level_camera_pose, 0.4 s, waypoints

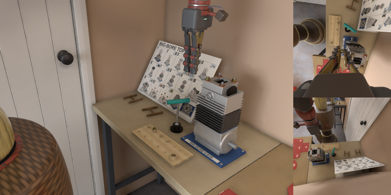R 149 251 746, -1 100 0, 72 0 70, 11. Base. Camera 562, 0 44 90, 100 0 0
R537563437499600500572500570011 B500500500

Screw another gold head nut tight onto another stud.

R556563444500600500502500600007
